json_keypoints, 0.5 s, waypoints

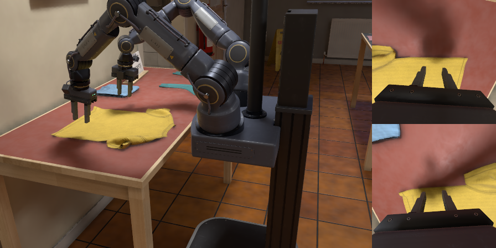R 586 -161 887, 12 0 -99, -99 0 -12, 41. L 592 164 887, 13 0 -99, 99 -1 13, 41. Base. Camera -196 1183 1364, 31 -87 -38, -94 -33 -2
{"right": {"points": [570.8, -161.0, 1005.7, 615.6, -160.9, 890.4, 555.5, -160.7, 882.9]}, "left": {"points": [577.0, 163.8, 1006.2, 622.2, 163.6, 891.0, 562.2, 164.0, 883.3]}, "base": [0.0, 0.0, 0.000]}

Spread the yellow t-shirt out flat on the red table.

{"right": {"points": [485.7, -189.0, 1002.4, 521.1, -188.7, 883.8, 460.6, -188.4, 881.2]}, "left": {"points": [495.2, 184.2, 1003.4, 531.4, 183.9, 885.0, 470.9, 184.3, 882.0]}}
